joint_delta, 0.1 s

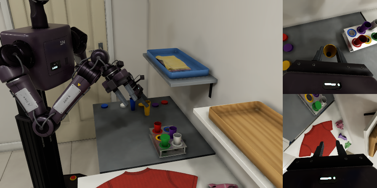R joints 27 3 -26 119 -2 -109 -64, 539 -74 367, 59 2 -81, 81 3 59, 40. L joints -27 33 7 124 -20 -56 54, 456 339 141, 64 16 -75, 23 -97 0, 41. Torso joints 809. Base. Camera 917 -860 797, -35 84 -42, 92 38 -1

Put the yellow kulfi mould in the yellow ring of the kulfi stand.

R500500500499500501500500 L542504445501472502491498 B500500500
